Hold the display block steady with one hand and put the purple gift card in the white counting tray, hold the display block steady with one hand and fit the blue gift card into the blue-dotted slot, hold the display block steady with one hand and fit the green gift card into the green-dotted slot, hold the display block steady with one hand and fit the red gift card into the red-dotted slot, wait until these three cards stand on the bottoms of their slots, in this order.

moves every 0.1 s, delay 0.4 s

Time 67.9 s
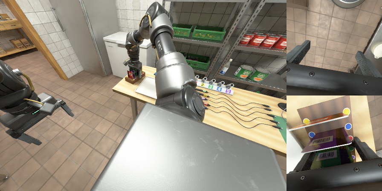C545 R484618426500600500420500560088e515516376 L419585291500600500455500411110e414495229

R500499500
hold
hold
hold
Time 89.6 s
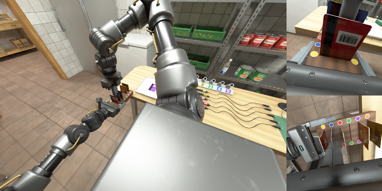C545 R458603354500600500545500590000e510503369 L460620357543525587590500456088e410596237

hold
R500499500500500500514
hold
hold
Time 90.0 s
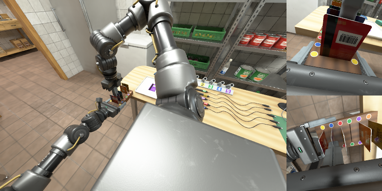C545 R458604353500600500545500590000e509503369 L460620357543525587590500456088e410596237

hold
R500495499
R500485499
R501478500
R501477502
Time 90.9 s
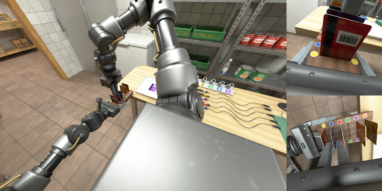C545 R458597354500600500545500589014e513499367 L460620357543525587590500456088e410596237

R503513506
R501516503
R500518501
R501517500
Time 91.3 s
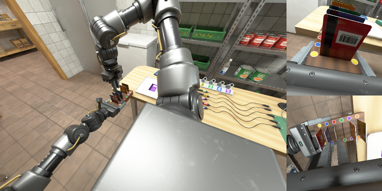C545 R461596358500600500545500589014e517500368 L460620357542525587590500456088e410596237

R501512499
R500505499
hold
hold
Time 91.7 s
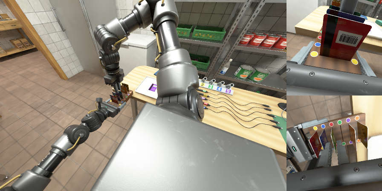C545 R461603359500600500545500590014e515504370 L460620357543525587590500456088e411596237

R500500499500500500486
hold
hold
hold
R500498500
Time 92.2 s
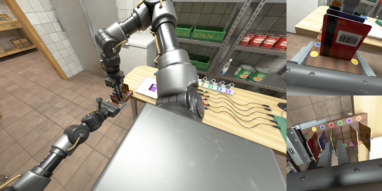C545 R461604359500600500545500589014e514504371 L460620357543525587590500456088e410596237

R500492500
R500485499e505495498
R500482500e506494497
R501482501
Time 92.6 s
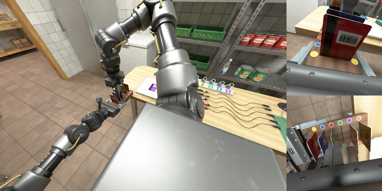C545 R461604359500600500545500590000e514504370 L460620357543525587590500456088e410596237

R503487504
R504493508
R505499511
R505502511
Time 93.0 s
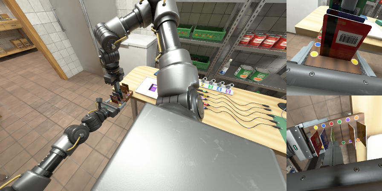C545 R461598359500600500545500590000e517502369 L460621357543525587590500456088e410596237

R504505507
R502507503
hold
R500502500
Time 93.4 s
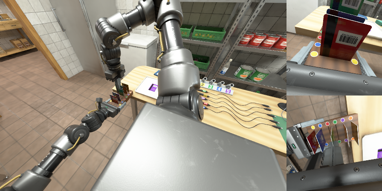C545 R463596363500600500545500589000e519502369 L460620357543525587590500456088e410596237

hold
hold
hold
R500501500
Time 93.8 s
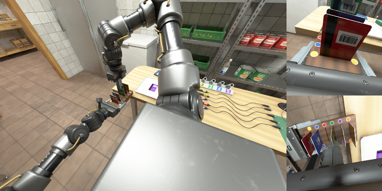C545 R464599364500600500545500590000e520503370 L460621357543525587590500456088e411596237

R500503500
R501503500
R501502501
R501501502
hold
R500500500
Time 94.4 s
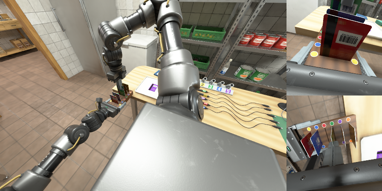C545 R464600364500600500545500589000e520504371 L460621357543525587590500456088e411596237

R499500498
R499502498
R500503499
R501504500
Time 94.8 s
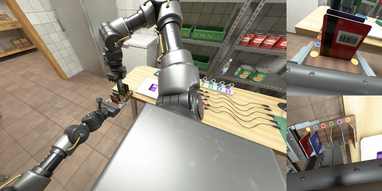C545 R464600365500600499545501590000e520504371 L460621357543525587590500456088e411596237

R501505500
R500506500
R500506500
R500505500
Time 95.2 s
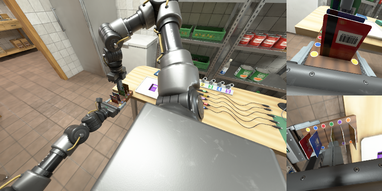C545 R464601365500600500545500590000e520504371 L460621357543525587590500456088e411596237

R500505499
hold
R500501500
R500500500
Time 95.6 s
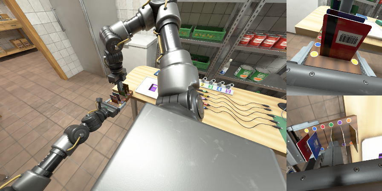C545 R464603365500600500545500590000e519506372 L460620357543525587590500456088e411596237

hold
R500500499500500500514
hold
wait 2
R500498500
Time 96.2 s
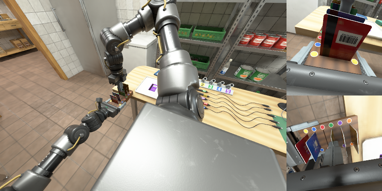C545 R464605365500600500545500590000e519506372 L460621357543525587590500456088e411596237

R500489500
R500478499
R499475497
R497479493
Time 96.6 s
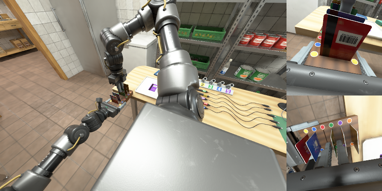C545 R464605365500600500545500590014e519506372 L460621357543525587590500456088e411596237

R493487486
R489494478
R486498471
R485500468
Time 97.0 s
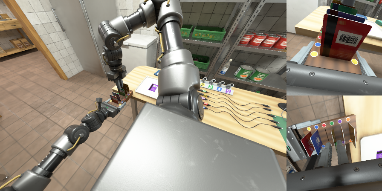C545 R464598364500600500544500590014e520503370 L460621357543525587590500456088e410596237

R487504473
R491509482e482503498
R496515491e487509503
R499518497e491511505
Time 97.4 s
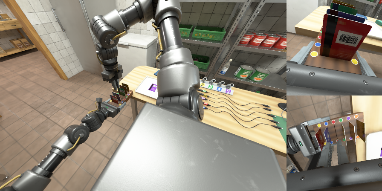C545 R459594354500600500545500590014e513497366 L460621357543525587590500456088e411596237

R500519500500499500500e491511505
R501517500
R500510499
hold
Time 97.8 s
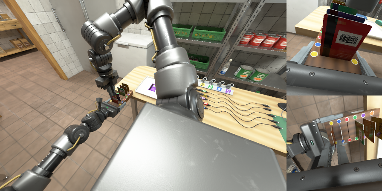C545 R455599348500600500545500589014e507499366 L460620357543525587590500456088e410596237

R500500500
hold
R500500500500500500486
hold
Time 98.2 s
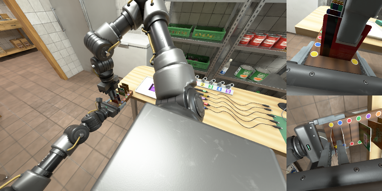C545 R456604348500600500544500590014e505502367 L460620357543525587590500456088e411596237

hold
hold
R501499499
R501493499
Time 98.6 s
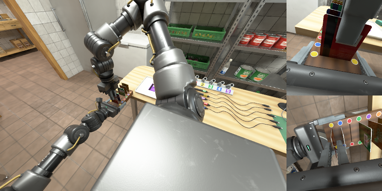C545 R455605348500600500544500590003e504502367 L460620357543525587590500456088e410596237

R500484500
R500474500
R500467499
R500461499e515486493
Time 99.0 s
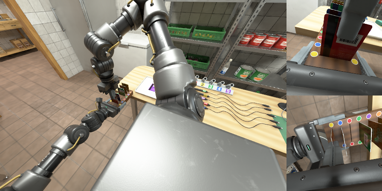C545 R456604348500600500544500590000e505502367 L460620357543525587590500456088e411596237

R500458501e516490496
R504464508e517493497
R508475516
R511492522
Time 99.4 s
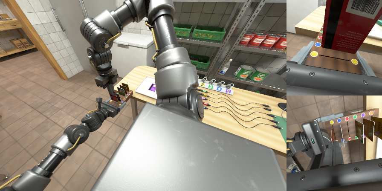C545 R456593348500600500544500590000e509497365 L460620357543525587590500456088e410596237

R512507524500501500500
R509522518
R504532509
R501534503
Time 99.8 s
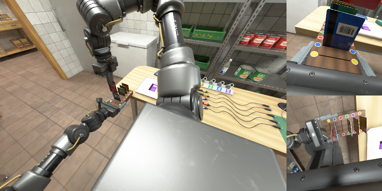C545 R458579352500600500544500590000e517494364 L460620357543525587590500456088e410596237

R500530500
R500522499
R501515499
R500507499
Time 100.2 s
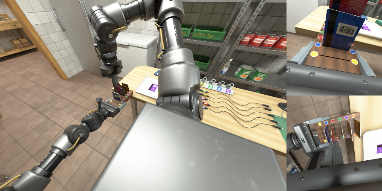C545 R461591359500600500545500590000e519501369 L460620357543525587590500456088e410596236

hold
R500499500
hold
hold
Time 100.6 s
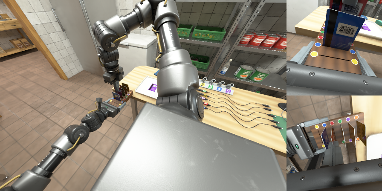C545 R461599359500600500545500590000e516504371 L460620357543525587590500456088e410596237

hold
R500501500
R500503500
R500503500
R500502501
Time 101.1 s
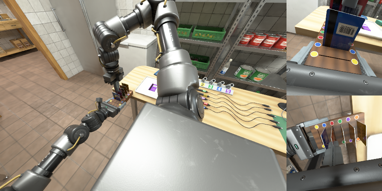C545 R461598359500600500545500590000e517504371 L460620357543525587590500456088e410596237

R501500501
R501500502
R501500501
R500501499
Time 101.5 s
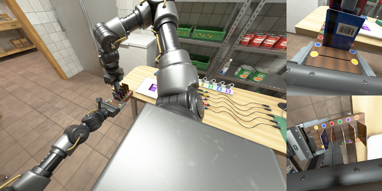C545 R461600359500600500545500590000e516504371 L460620357543525587590500456088e410596237

R499502498
R499503498
R500504499
R501505500
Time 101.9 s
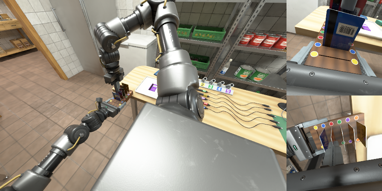C545 R461600359500600500545501590000e517505371 L460620357543525587590500456088e410596237

R501505500
R500505500
R500506500
R500506500
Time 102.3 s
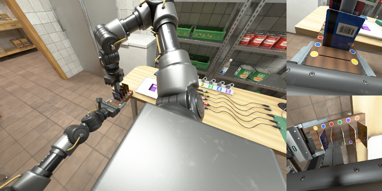C545 R461601359500600500545500590000e516505371 L460620357543525587590500456088e410596237

R500504500
R500502500
hold
hold
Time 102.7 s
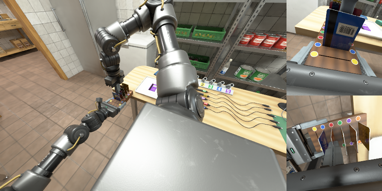C545 R461604359500600500544500590000e515507372 L460620357543525587590500456088e411596237

R500500499500500500514
hold
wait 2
R500498500
R500491500e503498499
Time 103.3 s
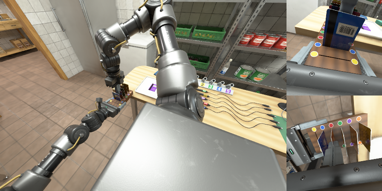C545 R461605359500600500544500590000e515507372 L460620357543525587590500456088e411596237

R500481500e506494497
R500476499
R500476499
R500483499
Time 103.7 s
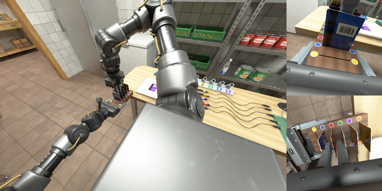C545 R461604359500600500544500590014e515507372 L460620357543525587590500456088e410596237

hold
hold
hold
hold
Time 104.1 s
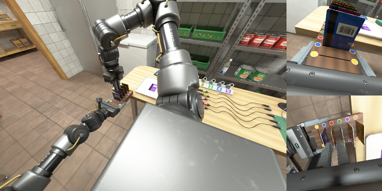C545 R461595359500600500544500590014e518503370 L460620357543525587590500456088e410596237

R501499501500485500540
R501499502500470500540
R501499502500461500540
R501499502500458500540
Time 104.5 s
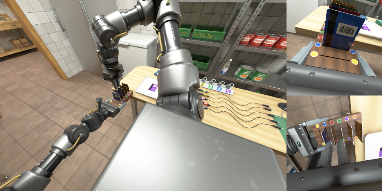C545 R461594359500600500544500590014e518502370 L460620357543525587590500456088e410596237

R501499502500457500540e501499500
R501499502501456500540
R502499502501456500538
R502499502500457500500
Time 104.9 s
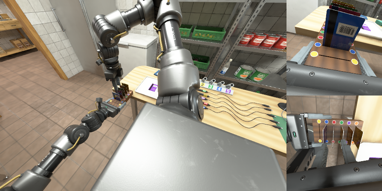C545 R461594360500600499502501600047e519501369 L460620357543525587590500456088e410596237

R502499502500460499500
R501500502500466499500
R500503501500475500500e500503502
R501507500500484500500
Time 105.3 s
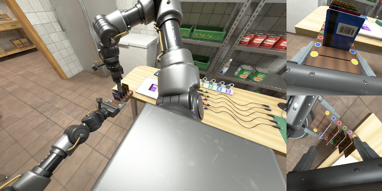C545 R462594361500600500442500582105e519501369 L460621357543525587590500456088e411596237

R501517500500492500500
R500526500500497500500
R500536500
R500540500
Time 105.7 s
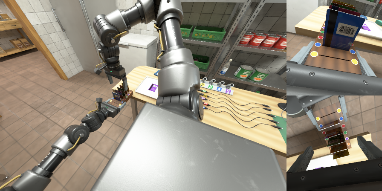C545 R462594362501600500414501551107e519501369 L460621357543525587590500456088e411596237

R500536499
R500527499
R500520500
R500514500
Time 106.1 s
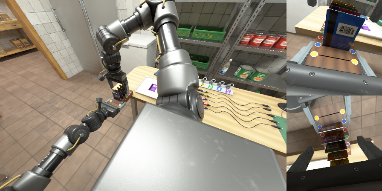C545 R463607362501600500410501544107e514508373 L460621357543525587590500456088e411596237

R501507500
hold
R500500499
hold
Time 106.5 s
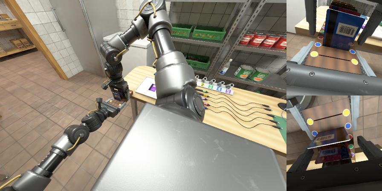C545 R462618362501600500410501544107e510513375 L460621357543525587590500456088e411596237

R500499499500500500469
hold
hold
hold
hold
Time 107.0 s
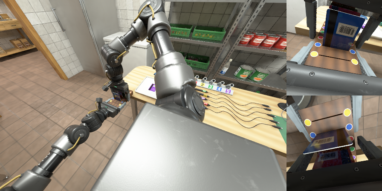C545 R463619362501600500410501544107e510514375 L460621357543525587590500456088e411596237

hold
hold
hold
L500499500500499500518
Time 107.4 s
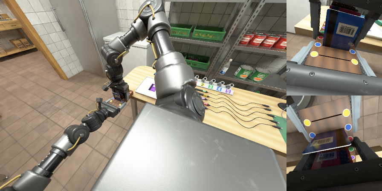C545 R462619362501600500410500545088e510514375 L460621357543525587590500456088e410596237

hold
hold
hold
hold
hold
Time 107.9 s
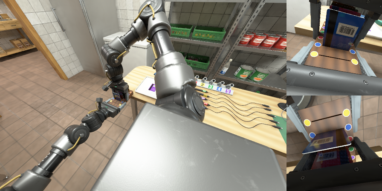C545 R463619362500600500410500544088e511514375 L460620357542525587590500456091e411596237

R500496500 L497500494
R500489500 L492499483
R500482501 L486498473
R501479504 L484496467
R504482512501501500500e515497500 L485496466
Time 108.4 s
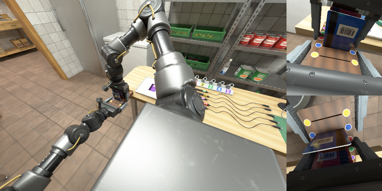C545 R463619362501600501410500544088e510514375 L460620357542525587590500456106e411596237

R507489521500502500500e517503503 L485497467
R510496532500503500500 L485498468
R513499539500503500500 L485497469
R514499544501503500500 L486497471
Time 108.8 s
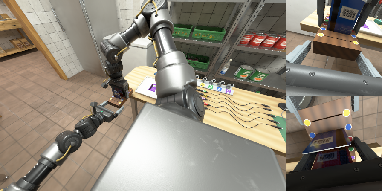C545 R463614363501600500410501544088e513511374 L455620347542525587590500457106e403597228

R515498548501504500500 L489497476
R516498551501505500500 L493499484
R517499551500505500500 L497500493
R517499551501504500500
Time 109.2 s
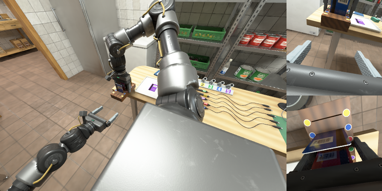C545 R467611375501600500412501548088e521513375 L448618333542525587590500457106e394598215

R516499551501504500500
R515498548501504500500
R513498545501504500500 L500499499
R511499538501503500500
